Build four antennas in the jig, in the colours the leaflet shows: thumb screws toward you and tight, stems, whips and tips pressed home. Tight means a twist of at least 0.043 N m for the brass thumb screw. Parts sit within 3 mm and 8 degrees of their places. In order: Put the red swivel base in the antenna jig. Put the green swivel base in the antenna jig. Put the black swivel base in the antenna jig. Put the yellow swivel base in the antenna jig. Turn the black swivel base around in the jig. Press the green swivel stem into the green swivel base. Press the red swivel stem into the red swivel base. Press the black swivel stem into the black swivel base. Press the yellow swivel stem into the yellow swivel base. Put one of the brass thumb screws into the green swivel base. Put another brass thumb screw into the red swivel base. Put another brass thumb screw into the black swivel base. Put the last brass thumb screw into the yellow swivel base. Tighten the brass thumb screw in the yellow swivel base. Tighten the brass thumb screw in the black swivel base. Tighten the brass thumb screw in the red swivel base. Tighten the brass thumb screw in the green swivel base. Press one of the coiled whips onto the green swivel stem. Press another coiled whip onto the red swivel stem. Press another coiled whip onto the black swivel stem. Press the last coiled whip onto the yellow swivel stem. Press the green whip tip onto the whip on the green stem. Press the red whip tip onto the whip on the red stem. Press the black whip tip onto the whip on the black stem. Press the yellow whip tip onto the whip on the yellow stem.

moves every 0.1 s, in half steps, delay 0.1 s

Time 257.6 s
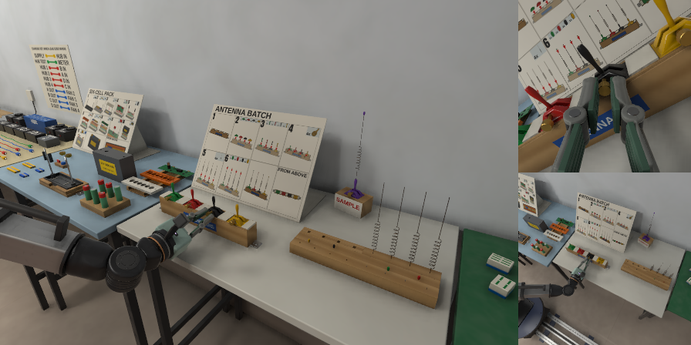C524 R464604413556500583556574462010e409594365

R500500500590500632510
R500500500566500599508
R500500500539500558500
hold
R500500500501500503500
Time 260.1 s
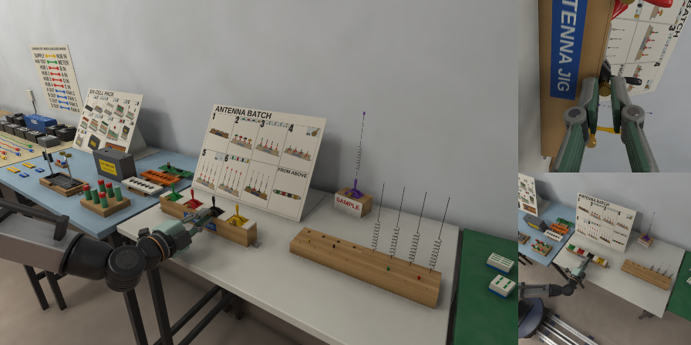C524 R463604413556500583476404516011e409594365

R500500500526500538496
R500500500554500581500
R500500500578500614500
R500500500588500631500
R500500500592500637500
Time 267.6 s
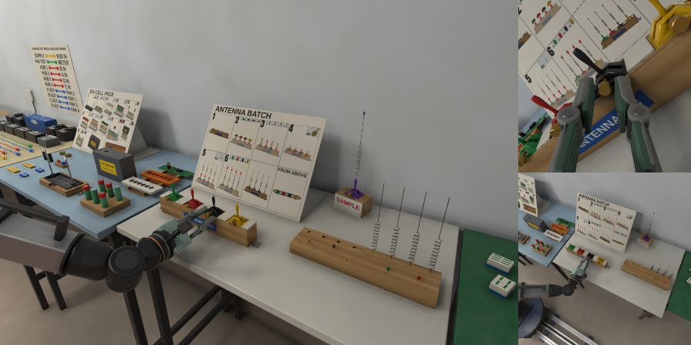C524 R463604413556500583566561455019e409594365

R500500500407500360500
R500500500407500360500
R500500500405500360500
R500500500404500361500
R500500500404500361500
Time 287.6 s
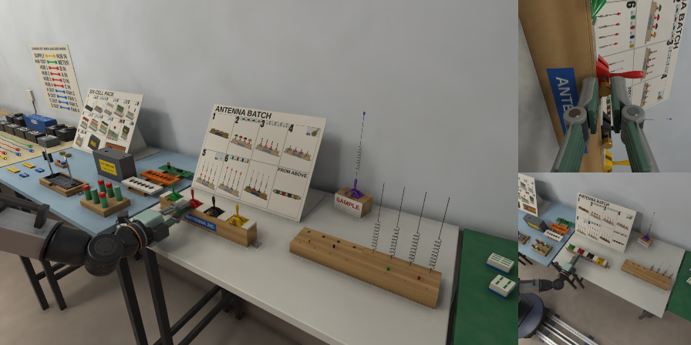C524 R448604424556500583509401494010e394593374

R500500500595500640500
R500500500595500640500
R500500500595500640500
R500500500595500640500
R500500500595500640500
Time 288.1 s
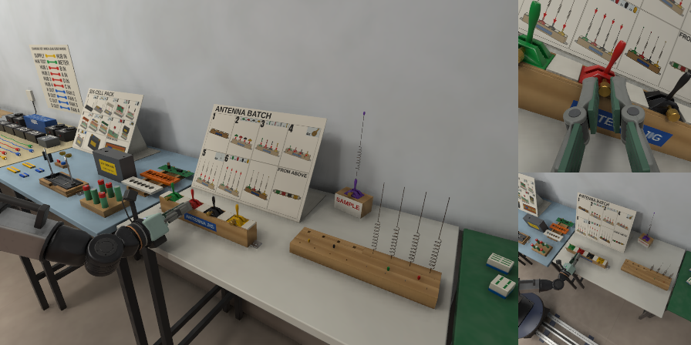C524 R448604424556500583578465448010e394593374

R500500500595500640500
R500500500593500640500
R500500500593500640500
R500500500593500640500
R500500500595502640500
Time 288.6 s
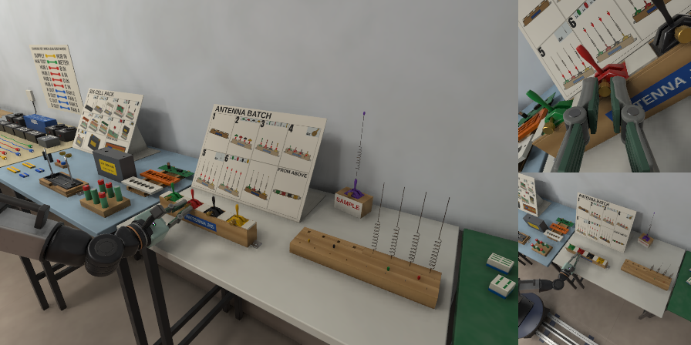C524 R448604424556500583553577464010e394593374

R500500500590502632510
R500500500566502599508
R500500500539500558500
hold
R500500500501500503500
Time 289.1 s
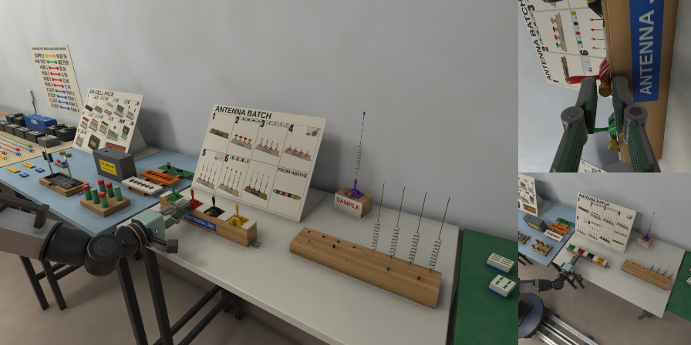C524 R448604424556500583488599508019e393593374

R500500500474500462500
R500500500446500419500
R500500500422500386500
R500500500412500369500
R500500500408500363500
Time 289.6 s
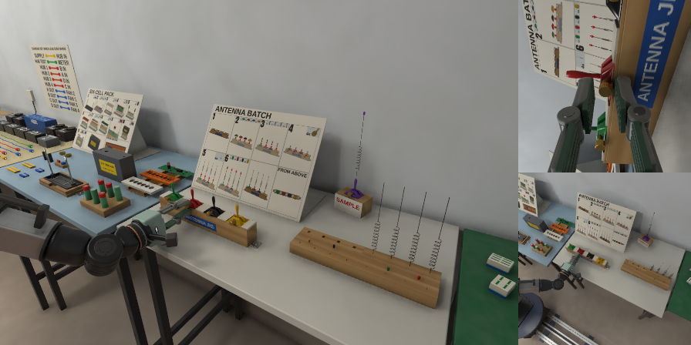C524 R448604424556500583518598488019e394593374

R500500500406500362500
R500502500405500360500
R500500500405500360500
R500500500405500360500
R500500500405500360500
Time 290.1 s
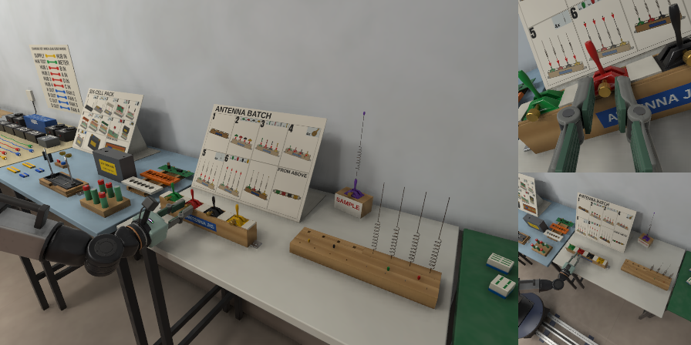C524 R448604424556500583582514445019e394593374

R500500500405500360500
R500500500404500361500
R500500500404500361500
R500500500404500361500
R500500500405500360500
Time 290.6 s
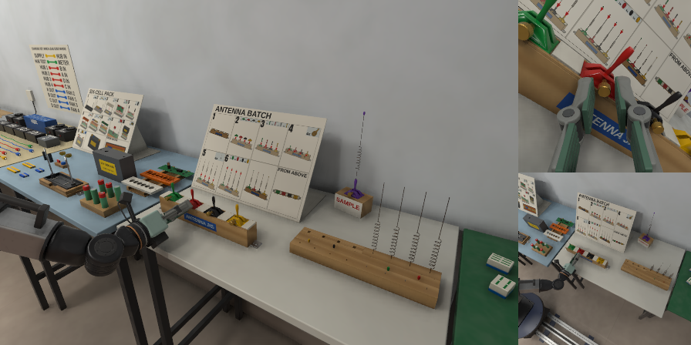C524 R448604424556500583546417469019e394593374

R500500500411500366489
R500500500434500401500
R500500500461500442500
hold
R500500500498500499500
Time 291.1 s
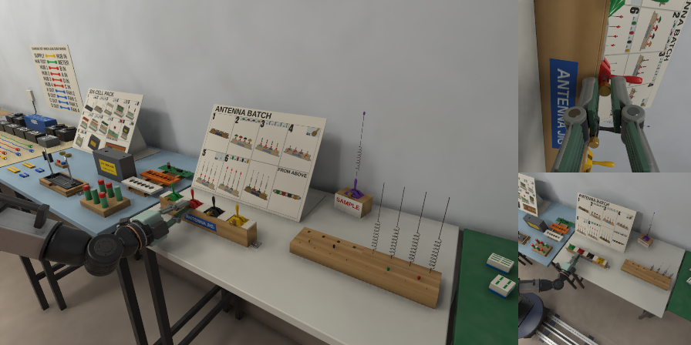C524 R448604424556500583479403514010e394593374

R500500500525500540496
R500500500554500581500
R500500500578500614500
R500502500589500629500
R500502500593500635500
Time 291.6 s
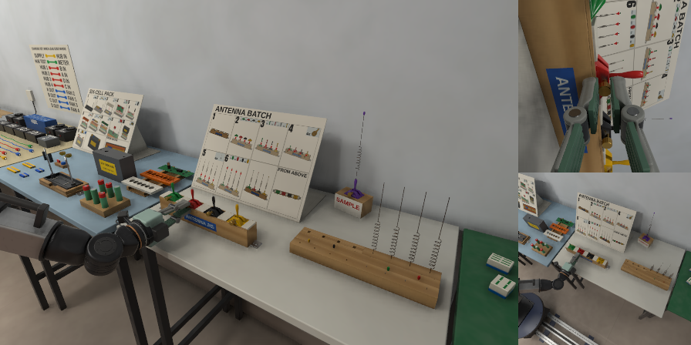C524 R448604424556500583518402488010e394593374

R500500500594500638500
R500500500595500640500
R500500500595500640500
R500500500595500640500
R500500500595500640500
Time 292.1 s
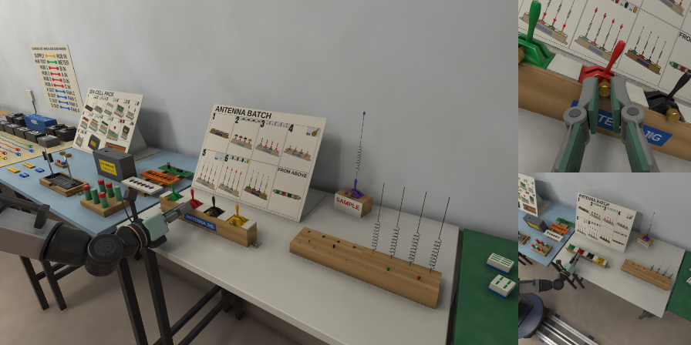C524 R448604424556500583580476446010e394593374

R500500500595500640500
R500500500595500640500
R500500500595500640500
R500500500595500640500
R500500500595500640500
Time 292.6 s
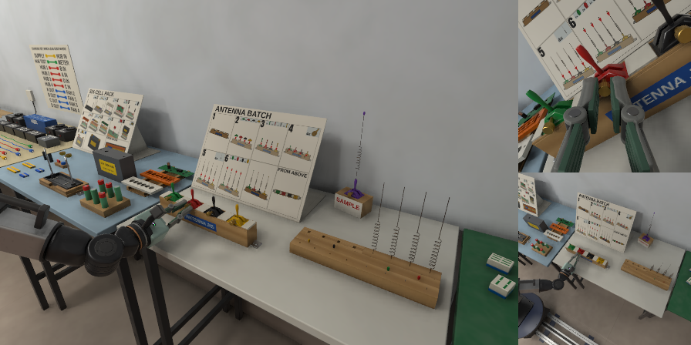C524 R448604424556500583553577465010e394593374

R500500500590500632500
R500500500566500599500
hold
hold
hold
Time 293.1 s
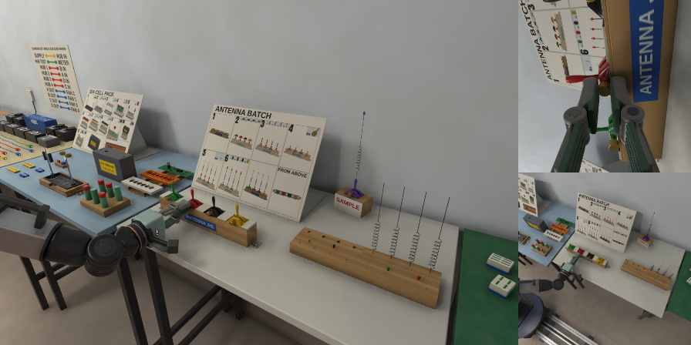C524 R448604424556500583488599508010e394593374

hold
hold
R500500500500500500510
R500500500500500500509
hold
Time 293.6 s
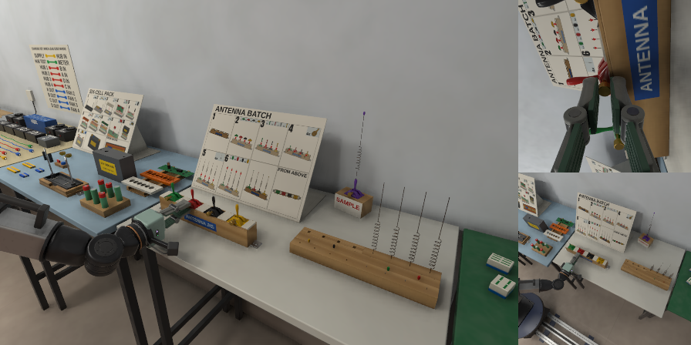C524 R448604424556500583486599509015e394593374

hold
R500500500496500494500
R500500500473500459500
R500500500445500421500
R500502500424500386500
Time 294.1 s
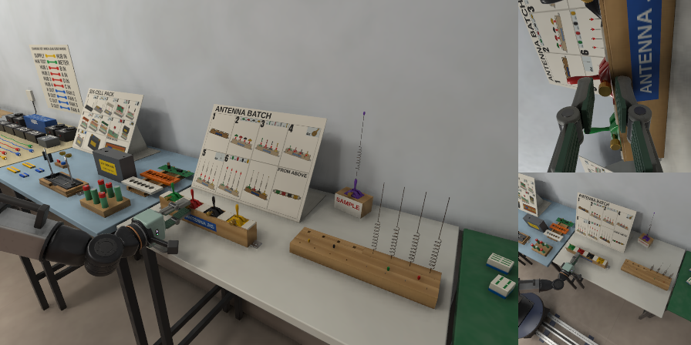C524 R448604424556500583496600503019e394593374

R500502500412500369500
R500500500408500363500
R500500500407500360500
R500500500407500360500
R500500500407500360500
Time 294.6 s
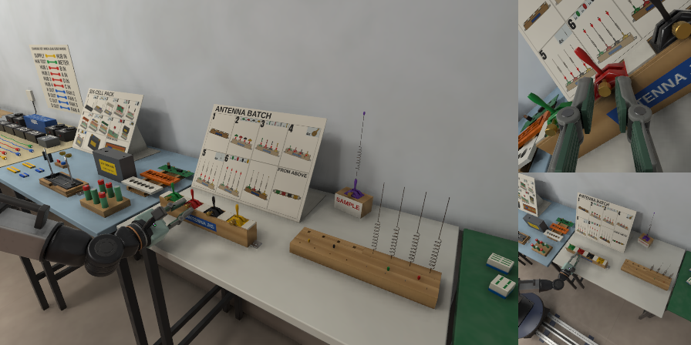C524 R448604424556500583574546451019e394593374

R500500500405500360500
R500500500405500360500
R500500500405500360500
R500500500405500360500
R500500500407500360500
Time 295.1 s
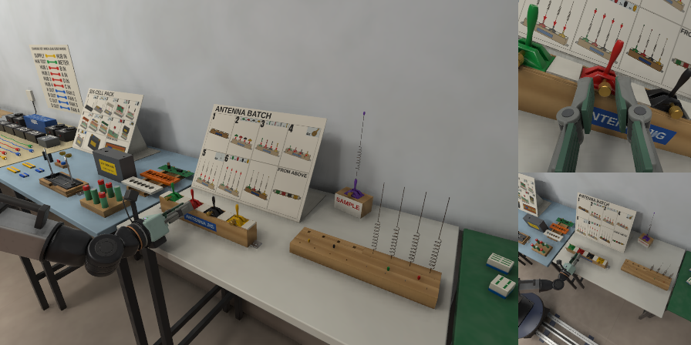C524 R448604424556500583566440456019e394593374

R500500500407500360500
R500500500407500360500
R500500500410500368488
R500500500432500400500
hold
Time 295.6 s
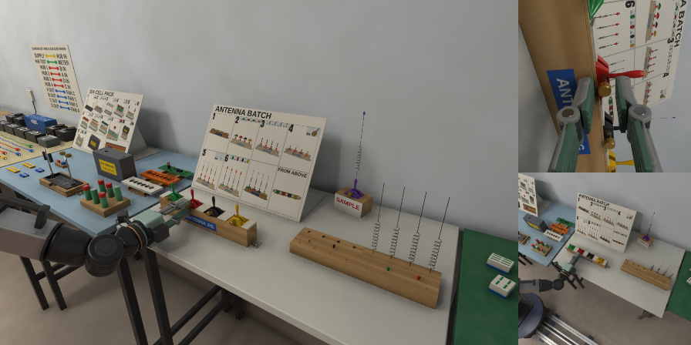C524 R448604424556500583489401508016e394593374

hold
hold
hold
R500500500504500506496
R500500500527500541500
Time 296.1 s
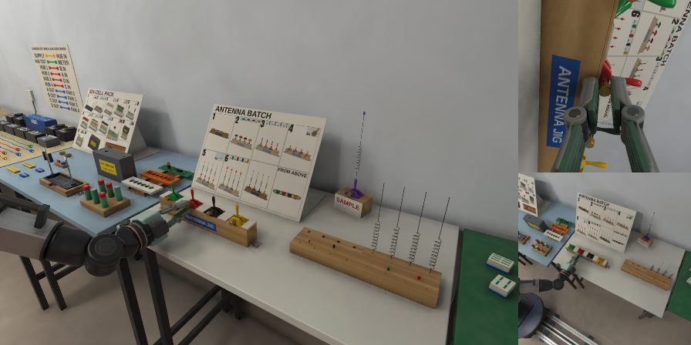C524 R448604424556500583478404515010e394593374

R500500500554500581500
R500500500578500614500
R500500500588500631500
R500500500592500637500
R500500500593500640500
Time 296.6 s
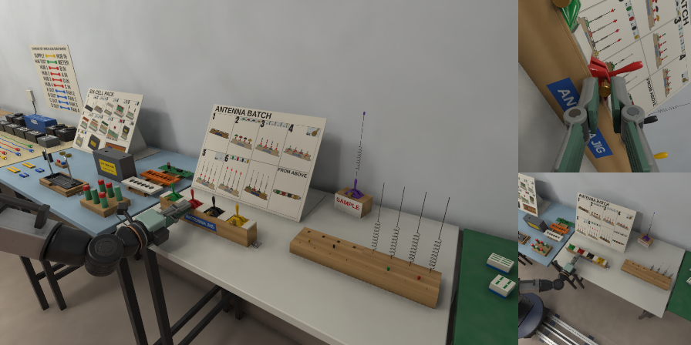C524 R448604424556500583543414471010e394593374

R500500500595500640500
R500500500595502640500
R500500500595502640500
R500500500595500640500
R500500500595500640500
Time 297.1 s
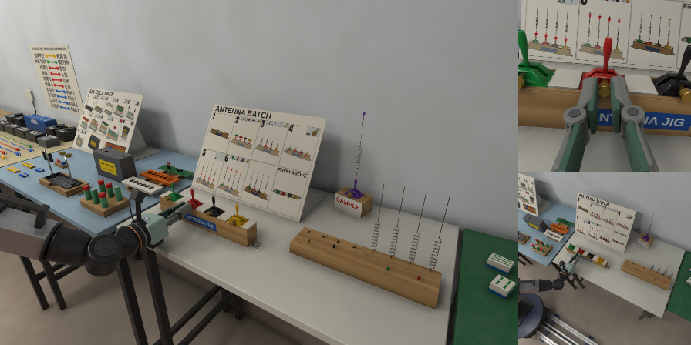C524 R448604424556500583583498444010e394593374

R500500500595500640500
R500500500593500640500
R500500500593500640500
R500500500595500640500
R500500500590500632510
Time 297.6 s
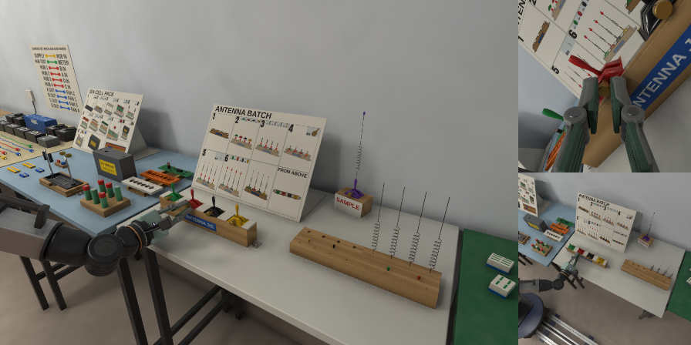C524 R448604424556500583529594481010e394593374

R500500500566500599509
R500500500539500558500
hold
R500500500501500503500
R500500500474500462500
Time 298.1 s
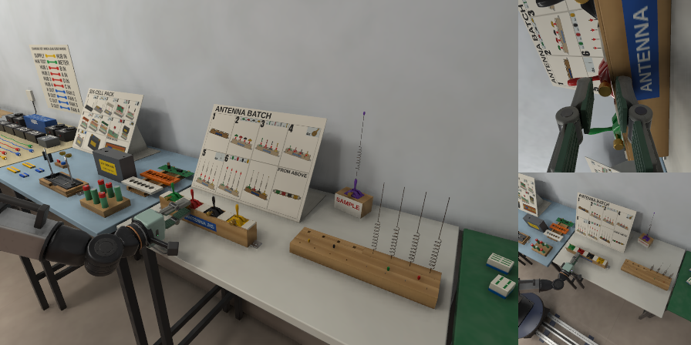C524 R448604424556500583486599509020e394593374

R500500500446500419500
R500500500422500386500
R500500500412500369500
R500500500408500363500
R500500500407500360500
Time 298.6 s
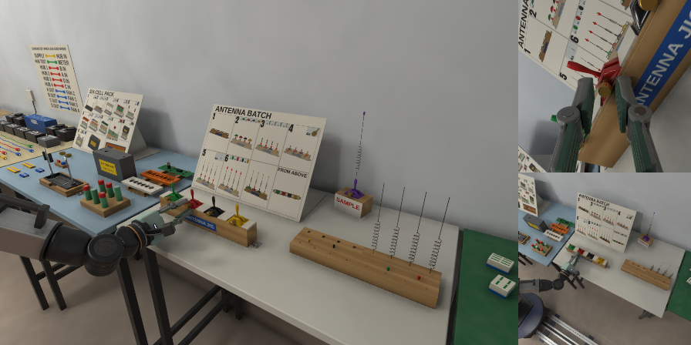C524 R448604424556500583550580467019e394593374

R500502500405500360500
R498500499405500360500
R498500499405500360500
R500500500405500360500
R500500500405500360500
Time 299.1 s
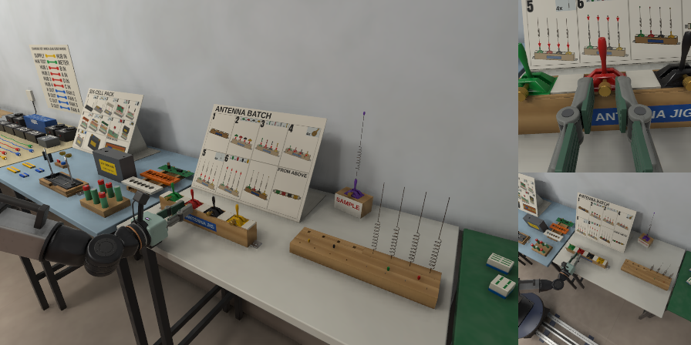C524 R447604424556500583581481445019e394593374

R500500500407500360500
R500500500407500360500
R500500500407500360500
R500500500405500360500
R500500500408500367488
